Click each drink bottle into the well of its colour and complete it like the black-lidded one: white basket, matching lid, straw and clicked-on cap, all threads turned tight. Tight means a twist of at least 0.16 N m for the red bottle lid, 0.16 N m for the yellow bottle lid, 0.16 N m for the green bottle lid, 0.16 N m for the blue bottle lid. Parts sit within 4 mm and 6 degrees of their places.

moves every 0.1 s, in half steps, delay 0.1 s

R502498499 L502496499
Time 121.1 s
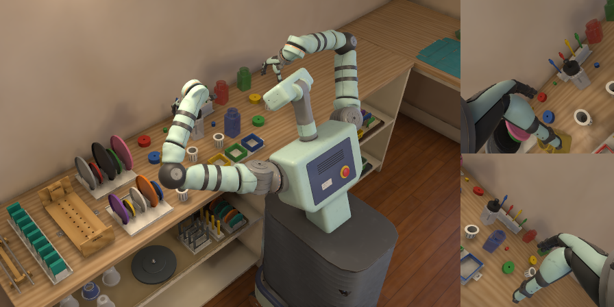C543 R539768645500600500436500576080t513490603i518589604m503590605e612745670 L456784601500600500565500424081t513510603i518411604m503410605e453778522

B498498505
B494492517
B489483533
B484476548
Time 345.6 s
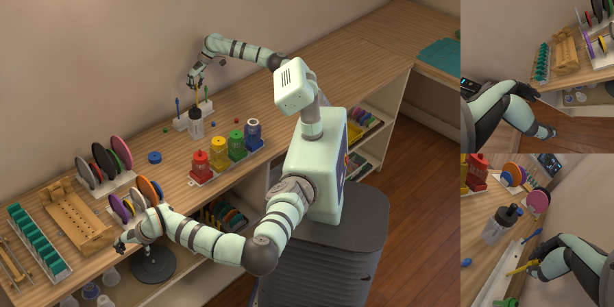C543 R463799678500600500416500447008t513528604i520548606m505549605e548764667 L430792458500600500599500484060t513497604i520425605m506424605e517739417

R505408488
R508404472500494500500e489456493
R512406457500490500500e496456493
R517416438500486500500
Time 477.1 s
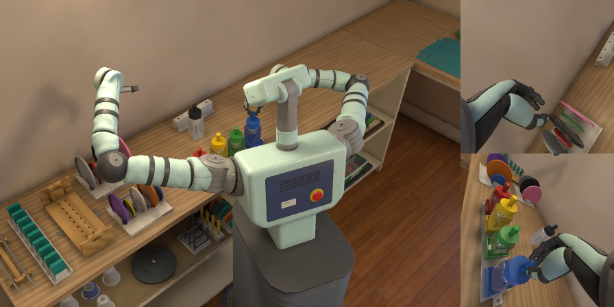C543 R522798629498600501401498514010t512526604i520549605m505549605e618763624 L397757580500600500549500413016t513475604i520446605m505446605e417739491

R502502499
R501504498
R501502498
R504502499t501507498i499496499m500496498
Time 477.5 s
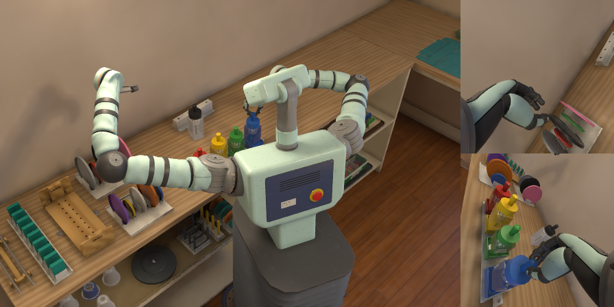C543 R521799629498600501401498514010t512526604i520549605m505548605e618764624 L397757580500600500549500413016t513475604i520446605m505446605e417739491

Rt500502500i500499500m500499500
R502500499t500499500i500501500m500501500
Rt500499500i500501500m500502500
Rt500498500i500502500m500502500
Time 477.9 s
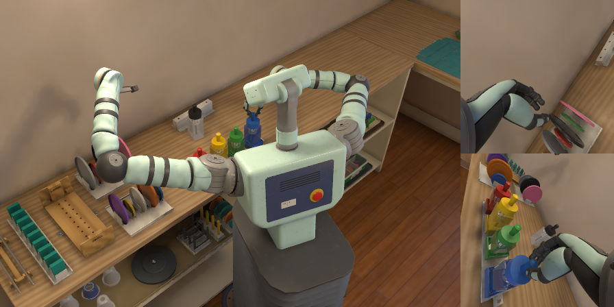C543 R521800629498600501401498514013t512524604i520550605m505549605e618764624 L397757580500600500549500413016t513475604i520446605m505446605e417739491

Rt500498500i500503500m500503500
Rt500495500i500507500m500507500
Rm500507500
Rt501498500
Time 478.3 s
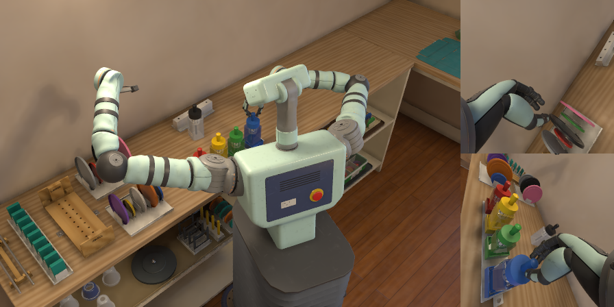C543 R521800629498600501401498514022t512520604i520556605m505555605e618764624 L397757580500600500549500413016t513475604i520446605m505446605e417739491

hold
R502494499m501501500
R502482499
R503470497
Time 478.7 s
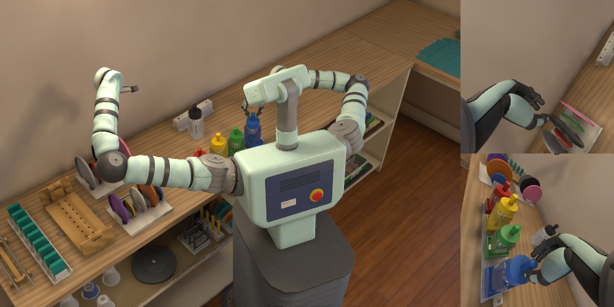C543 R521798629498600501401498514025t513520604i520558605m505558605e618763624 L397757580500600500549500413016t513475604i520446605m505446605e417739491

R503472497499500498500
R503480495
R503490497499500498500
hold
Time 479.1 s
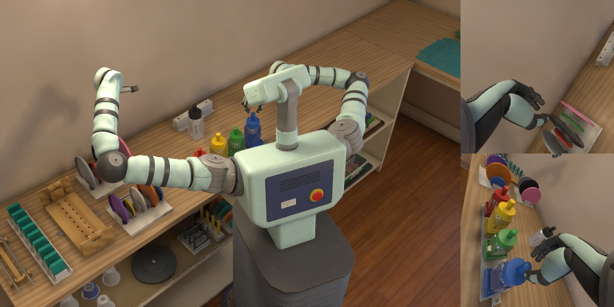C543 R522794628500600501401500514025t513520604i520558605m506558605e618760625 L397757580500600500549500413016t513475604i520446605m505446605e417739491

hold
Rt500503500i500498500m500498500
R501496498t500505500i500496500m500496500
Ri500496500m500496500
Rt500504500i500495500m500496500
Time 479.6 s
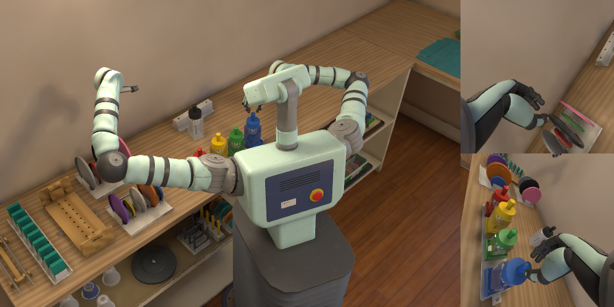C543 R522794628500600500401500514018t513524604i520554605m506555605e617760625 L397757580500600500549500413016t513475604i520446605m505446605e417739491

Rt500504500i500495500m500495500
Rt500504500i500495500
Rt500504500i500495500m500495500
Rt500504500i500497500
